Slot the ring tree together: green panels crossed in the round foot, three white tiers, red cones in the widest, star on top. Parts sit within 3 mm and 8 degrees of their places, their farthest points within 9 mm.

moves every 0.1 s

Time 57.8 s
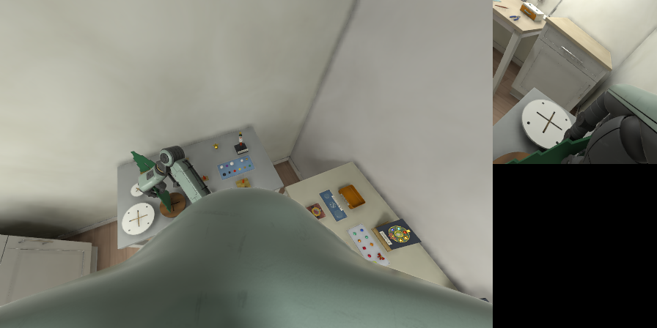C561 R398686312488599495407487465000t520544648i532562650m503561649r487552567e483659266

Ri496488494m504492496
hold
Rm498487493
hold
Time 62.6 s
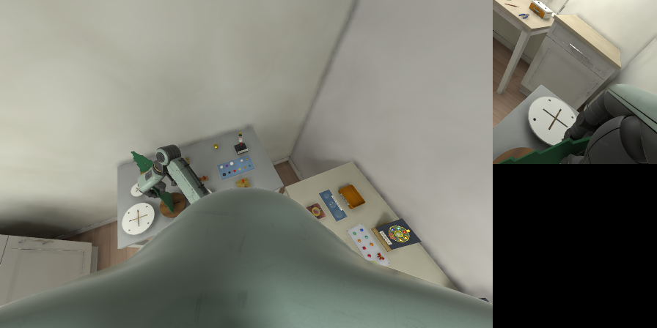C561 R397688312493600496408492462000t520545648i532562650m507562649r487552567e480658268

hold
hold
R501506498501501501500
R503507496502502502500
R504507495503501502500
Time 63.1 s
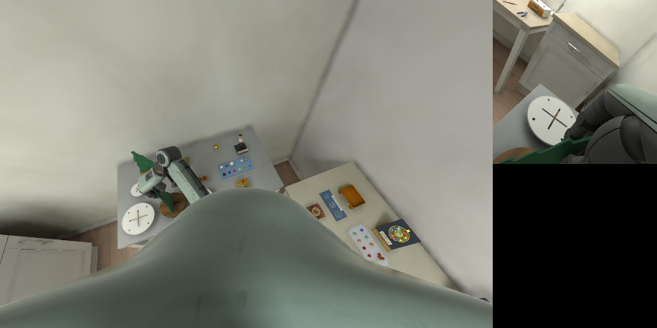C561 R398688311493600497408492463000t520545648i532562650m507562649r487552567e482659266

R503507495504500501500
R502507494503500501500
R502507495503500501500
R502507496503500501500
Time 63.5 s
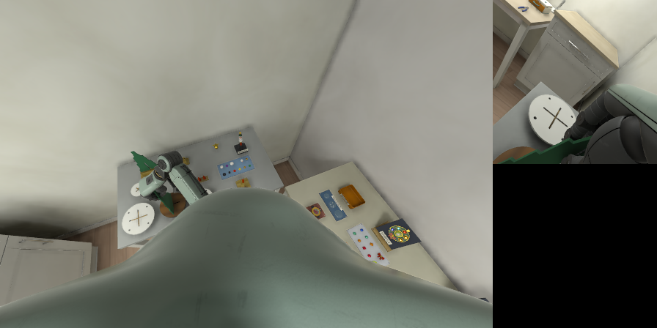C561 R399689309490599503408492463000t520545648i532562650m507562649r487552567e484660262

R502506497t499525490i496487494
hold
R501505500500500501500
hold
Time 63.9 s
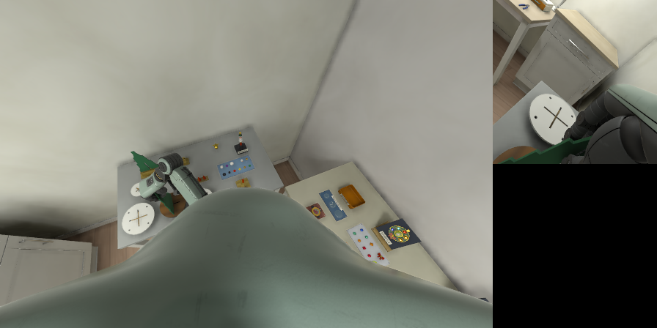C561 R399690308489599505408492463000t520545648i532562650m507562649r487552567e485661261

R501505500500500500500
hold
R501509500
R501512500499500501500
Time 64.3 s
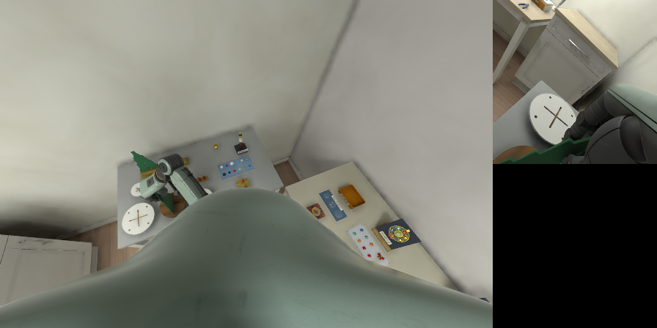C561 R399690308489599505408492463000t520545648i532562650m507562649r487552567e485661260

R501511500
hold
hold
R501503500500501500500
R501499500
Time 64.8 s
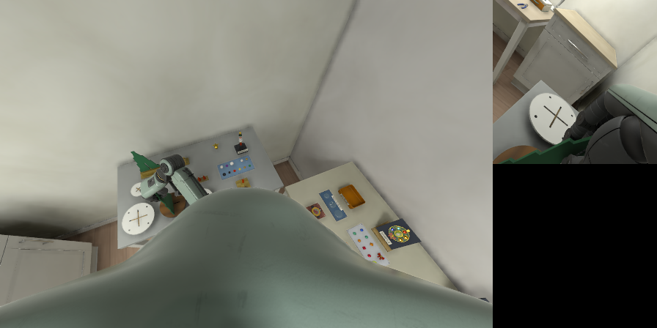C561 R399691309488599505407491463000t519545648i532562650m507562649r487552567e486661260

R501499500499500501500
hold
hold
hold
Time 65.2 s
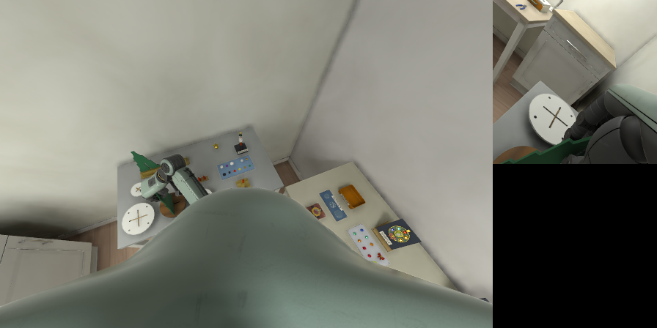C561 R399691308488599504407490464000t519545648i532562650m507563650r487552567e487661259

Rt500513496i498493497m500494497
R499499499t500501500i500499500m500499500
Rt500499500i500501500m500501500
hold
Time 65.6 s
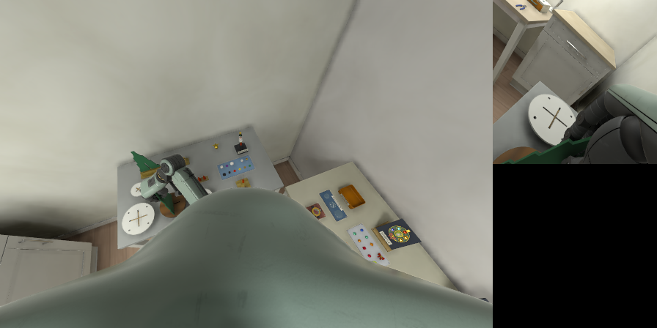C561 R399691308488599504407490464002t519542649i532563650m507564650r487552567e487661259

Rt500500499i500501499m500501499
R501500500i500501500
Rt500496500i500506500m500505500r500500501
Rt500491500i499512500m500511500r500498505
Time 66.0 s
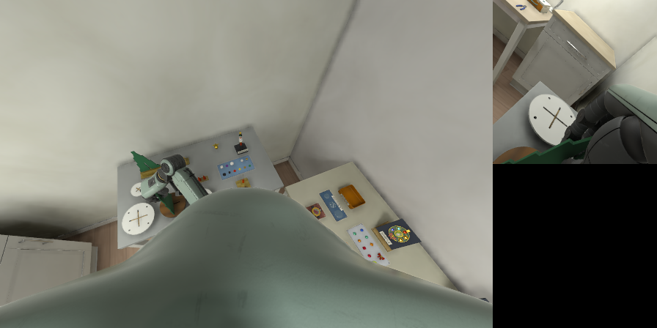C561 R399691308488599504407490464009t519540648i532567650m507567649r487552568e487661259

Rt500490500i499512500m501512500r500497508
Rt500495500r500497508
Rt500500501r500499506
Rr500500504
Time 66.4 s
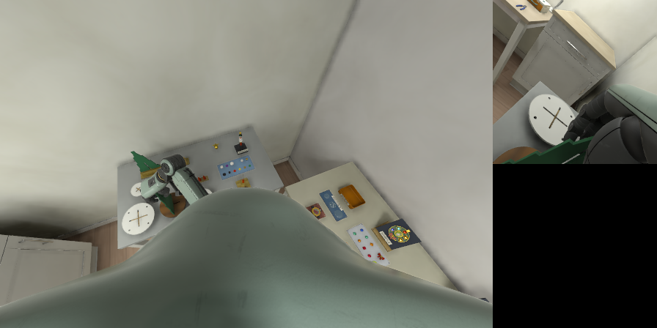C561 R399691308488599504407490464025t519533649i531577650m508578649r487548578e487661259

R500496500
R500489500t500501500
R500479500r500500501
R500470500
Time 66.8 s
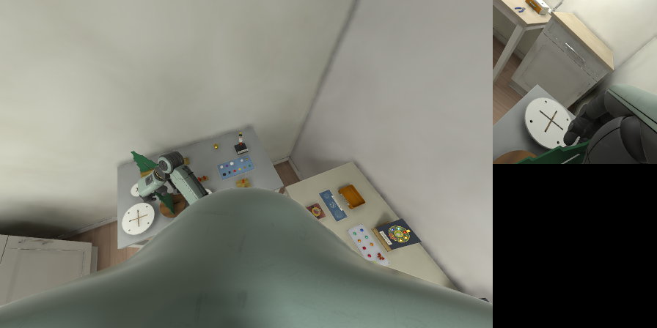C561 R399684308487599504407490464024t519534649i531577650m508578649r487549579e486661260

R500464500
R500463501
R500469501
R500478500
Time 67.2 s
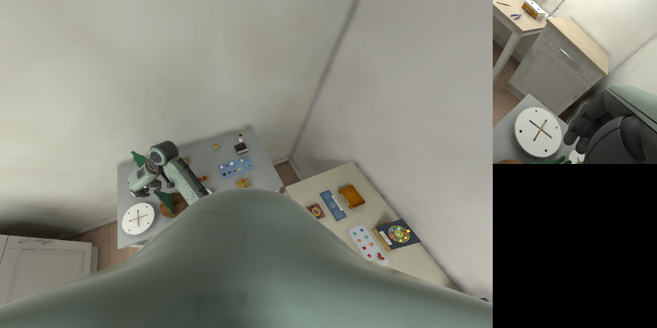C561 R399669308487599504407490464024t519534649i531577650m508578649r487549580e482659265

R500487500
hold
R500499500
hold
hold
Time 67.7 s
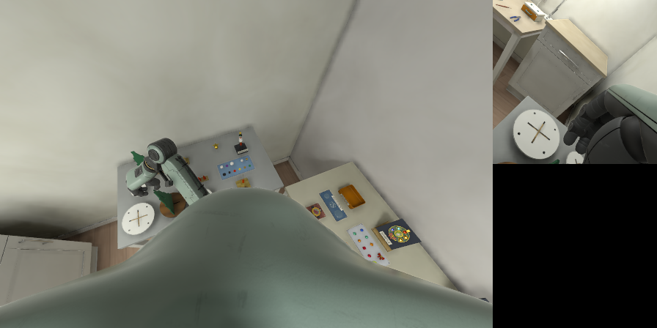C561 R399667308488599504407490464024t519534649i531577650m508578649r487549580e480658267

R497499505498504499500t500497500i500504500m500504500
R495498511496509499500t500493500i500507500m500507500
R493497517495513499500i500507500m500507500
R492496521494515499500
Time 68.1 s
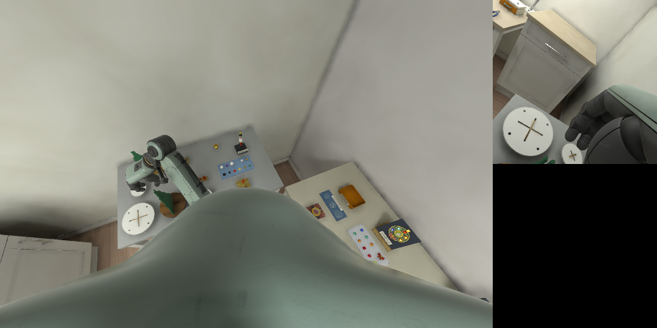C561 R397666313489599500404490476036t519529649i531584650m508584649r487549580e479657269

R490495524493516500500
R490496526493517500500t500499500
R490496529493517499500
R489496532493517499500
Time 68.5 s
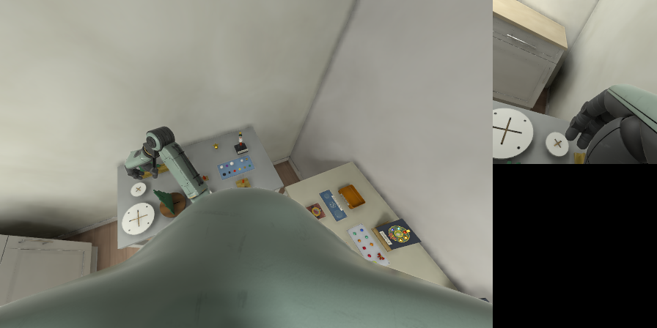C561 R392664326490599490401490505039t519527649i531585650m508586649r487549580e475654275

R488495538494517500500
R487495543494516501500
R486496547494517501500
R486497550494517501500
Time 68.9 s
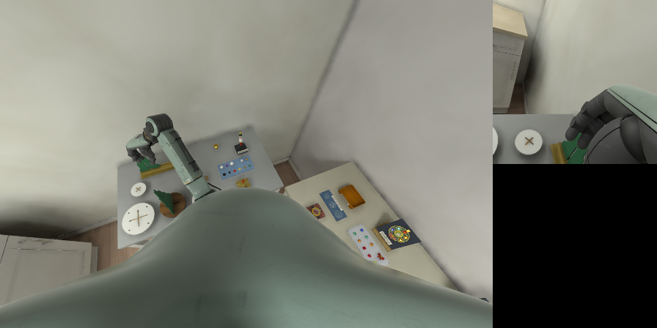C561 R386662345486597482405492532039t519527649i531585650m508586649r487549580e470648285

R485497550495517501500
R485499549495518501500
R485501546495517502500
R486504541495517503500
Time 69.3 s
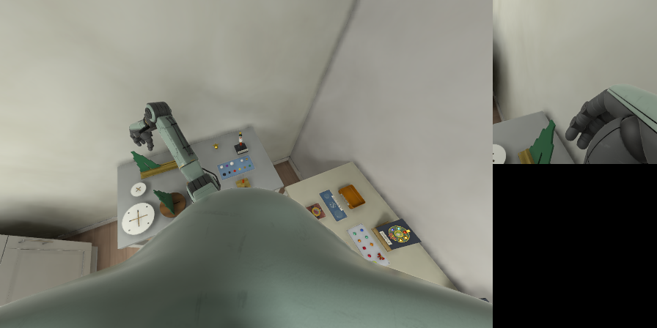C561 R379662365479595477417495555039t519527649i531585650m508586649r487549580e465639297

R487510531496518503500
R488517521496518503500
R488525508496517504500
R488531497496517504500
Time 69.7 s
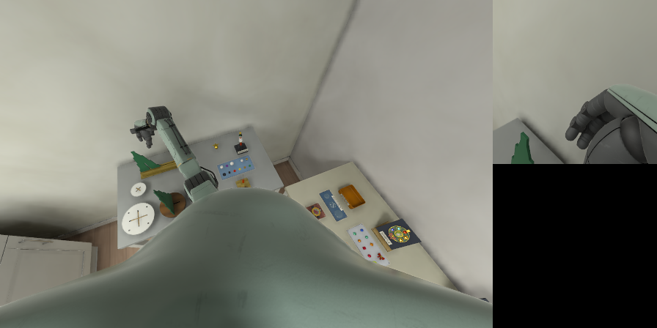C561 R374669373470592476432496573039t519527649i531585650m508586649r487549580e463637298

R489537489496517504500
R489538486496517505500
R490536484496516505500
R491532486497514504500
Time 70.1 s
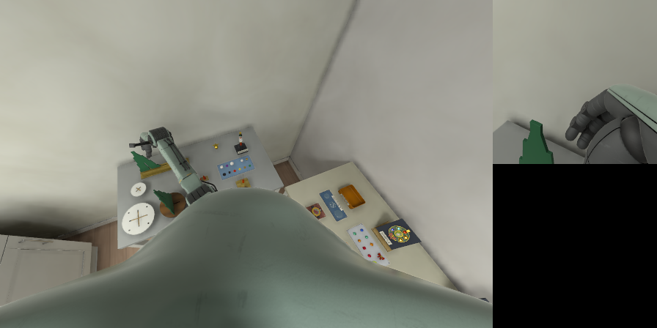C561 R368686367457588479455499589040t519527649i531585650m508586649r487549580e464644289

R493524490498511502500
R496516493498507501500
R498508497499503501500
R500503499
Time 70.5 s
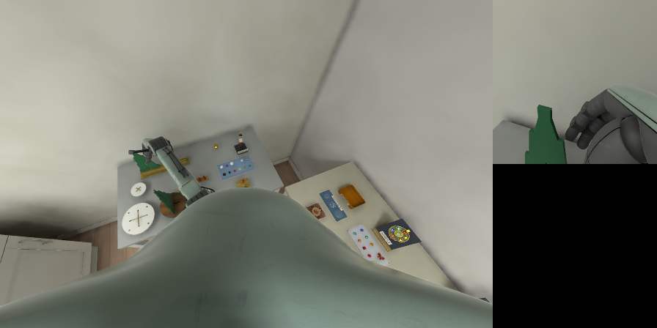C561 R366692365454587481463500593040t519527649i531585650m508586649r487549580e465646284

hold
hold
R499507499t500504500i500497500m500497500
R498516499t500506500i500496500m500496500
R497526499i500496500m500496500
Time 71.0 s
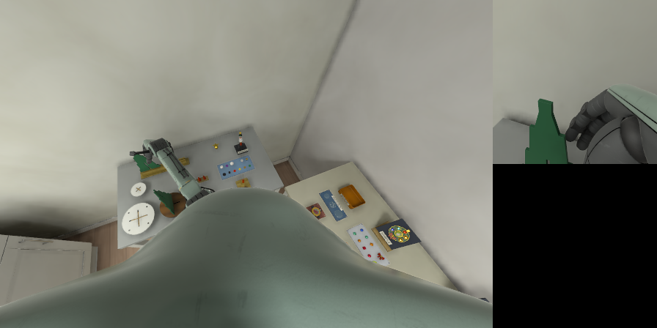C561 R366694365454587481463500593036t519529649i531584650m508584649r487549580e464646284

R496532500t500505500i500496500m500496500
R496534499t500505500i500496500m500496500
R496532498i500496500m500496500
R497525498t500504500i500496500m500496500
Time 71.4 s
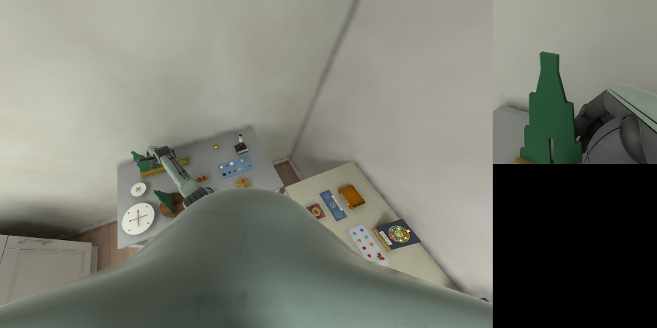C561 R364710364454587481463501593023t519536649i531578650m508578649r487549580e462644286

R499516499501501500500t500505500i500496500m500496500
R499507500t500505500i500496500m500496500
Rt500505500i500495500m500496500
Rt500505500i500495500m500496500
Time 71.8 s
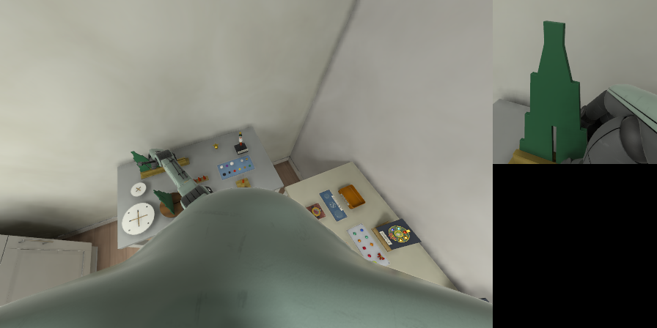C561 R363714364453587482464500593012t519542649i531573650m508573650r487549580e461643287

R501500500t500505500i500495500m500496500
Rt500505500i500495500m500496500
Rt500503500i500495500m500496500
Rt500500499m500496500
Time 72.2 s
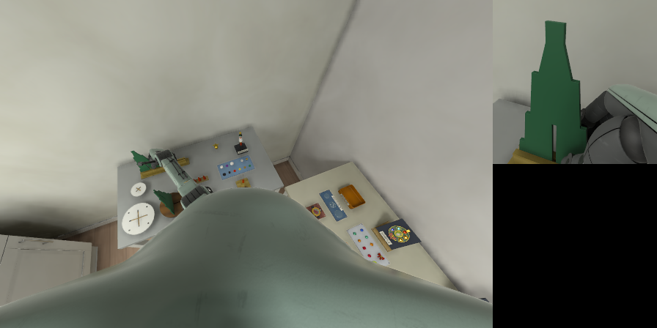C561 R364714364453587482464500593003t520546649i532567650m508568650r487549580e461643287

Ri499500499m500495500
Rt500507498i499497499m500499499
Rt501519494i498492497m500495497r500500497
R500498500t503529489i497487495m499491494r500500496
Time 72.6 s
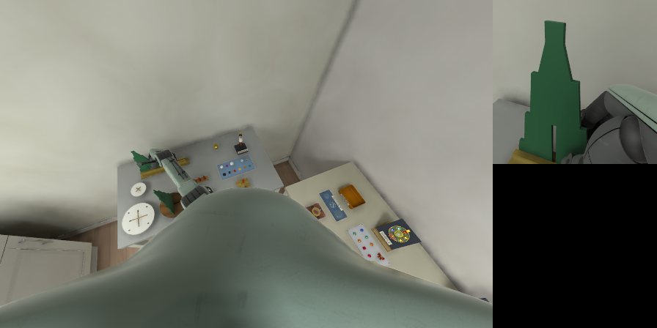C561 R364714364454587482464500593001t520547649i531566650m508566649r487549579e461643287

R500494500t503530487i497485494m499488493
R500487500m499488494r500500497
R500480500i497484494r500500497
R501474499r500500497
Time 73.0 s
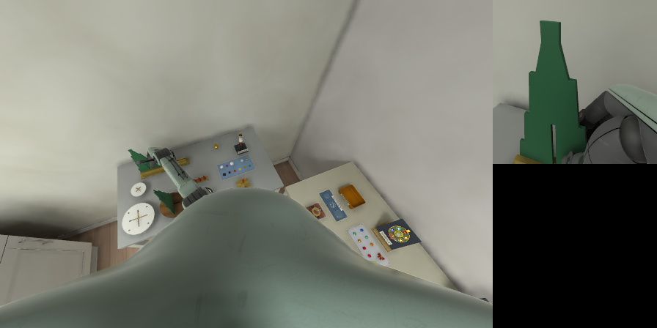C561 R364709364453587482464500593000t520548648i532566650m509566649r487549574e462644285

R502470498r500501497
R506470492r500501497
R513472484
R518475477t504529488r500501497
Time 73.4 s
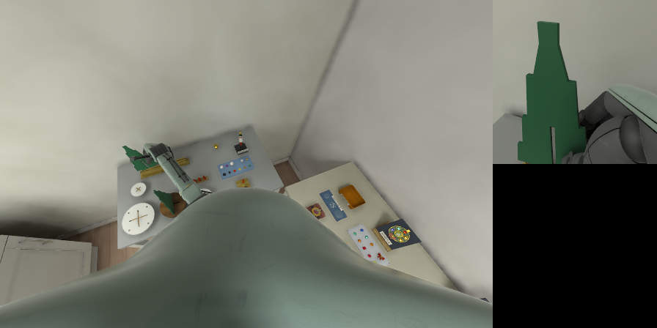C561 R367696361454587483464499593000t520548649i532565650m509566649r487550571e467649280

R521474473
R523473471
R525472469r500501498
R526472467
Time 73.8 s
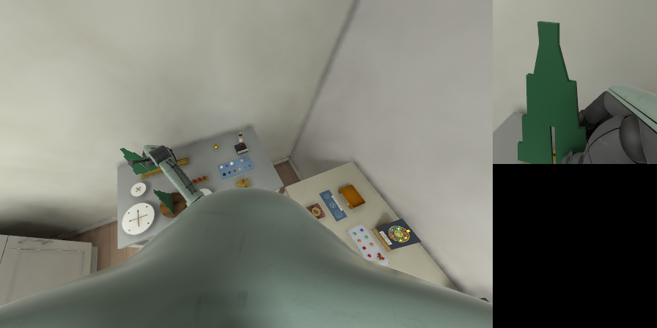C561 R377684348453587483465499593000t520548649i532565650m509567649r487551568e476656270

R526471467
R526471467
R525471467
R525471467
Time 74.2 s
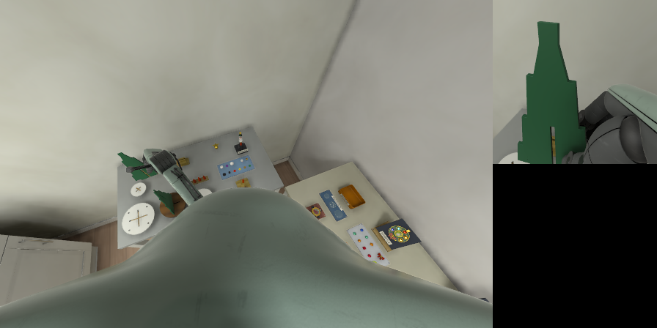C561 R389671334453587483465499594000t520548649i532565650m509567649r487551567e484660260

R526471467
R526471467
R524472468
R522475471
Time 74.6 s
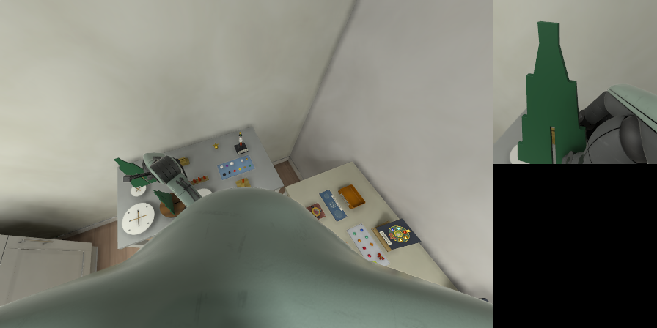C561 R400658320453587483465499594000t520548649i532565650m509567649r487551567e490662253

R518482477
R513490483
R507501490
R503509496
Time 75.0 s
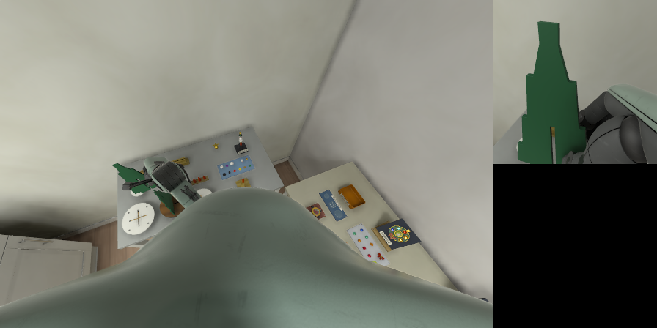C561 R406653312453587483464499593000t520548649i532565650m509567649r487551567e494663250

R501508499
R500503500499500500500t505528488i495484493
hold
R500500500
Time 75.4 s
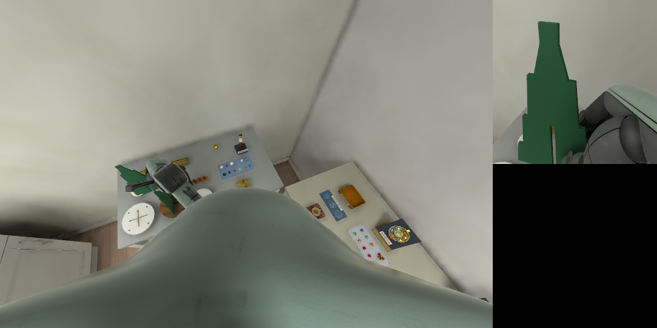C561 R406655311453587482464500593000t520548649i531565650m509566649r487551567e495663249

hold
R500502499500502501500
R500504498500505502500
R500505498500505501500
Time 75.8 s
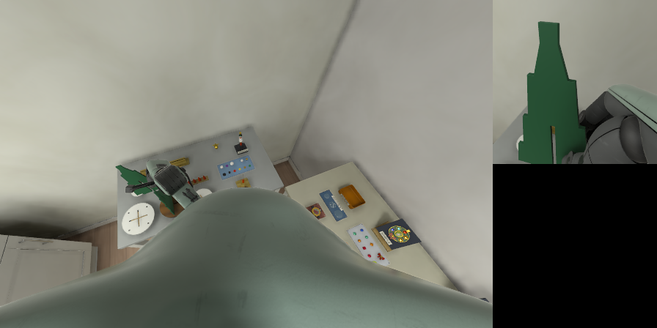C561 R406656311452586484468500595000t520548649i530565650m509566649r487551567e496664247

R500506499499503501500
R500506500
R500506500500500500500
hold
